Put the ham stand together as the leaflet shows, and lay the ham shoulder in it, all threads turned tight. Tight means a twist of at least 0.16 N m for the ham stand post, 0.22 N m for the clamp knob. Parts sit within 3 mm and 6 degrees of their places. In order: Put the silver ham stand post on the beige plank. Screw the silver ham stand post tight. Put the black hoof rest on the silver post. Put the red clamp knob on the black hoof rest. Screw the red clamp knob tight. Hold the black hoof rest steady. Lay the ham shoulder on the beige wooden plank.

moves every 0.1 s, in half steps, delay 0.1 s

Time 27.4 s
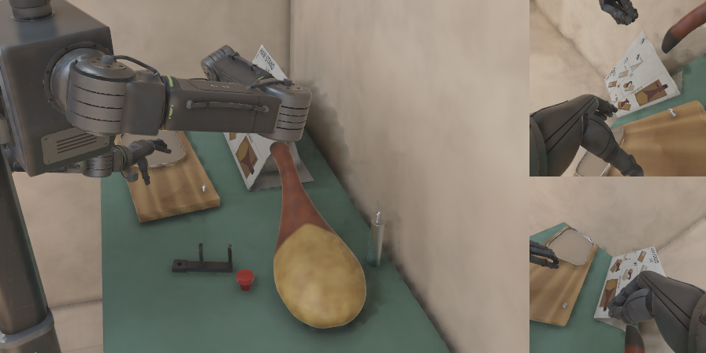C533 R471669572500600500496500600000t512535605i518542605m503545604r490542602l477544592e506617481 L428703577529585544453553429081t513510603i518411604m503410605r490410602l476412586e334657526

R430602542502456499500m500499500 L500530468497502500500
R441588537503462500500m500499500 L499526474
R454568528503470500500t501506498 L498522477
R472542515 L500516483500502500500
R487520506502492499500i500497499
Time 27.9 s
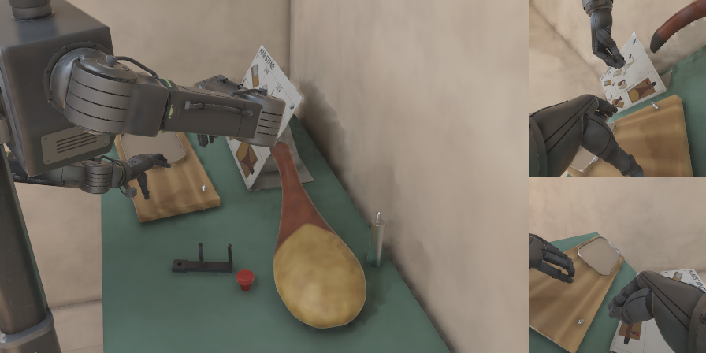C533 R458687581500600500467500594000t512536604i518542606m503544604r490542602l477544592e496626492 L428710571529585543452552429081t513510603i518411604m503410605r490410602l476412586e335658522

hold
hold
R500500497500500500500t501505498
hold
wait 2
R513488491500508500500t501504498i500498499m500501500r500501500l500501500
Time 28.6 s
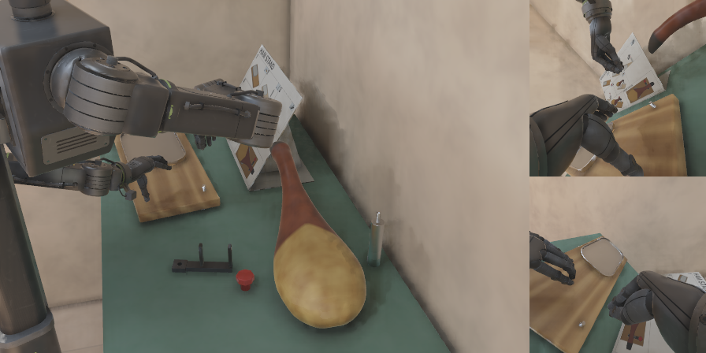C533 R457689581500600500465500594000t511536604i518542606m503544604r490542602l477544592e494627493 L429710570530585543452552430081t513510603i518411604m503410605r490410602l476412586e335658521

R526474482500516500500t501495501i501507502m500508502r499508501l498508502
R547456469500530500500t500478502i501523502m500522502r499521502l497520502e541478461
R562444459500538500500t501468500i501531501m500524501r499529500l500527500
R571436452500544500500t500471499i499526499m500524499r501523499l501523498
R575432450500546500500i499516498m500514499l501515497
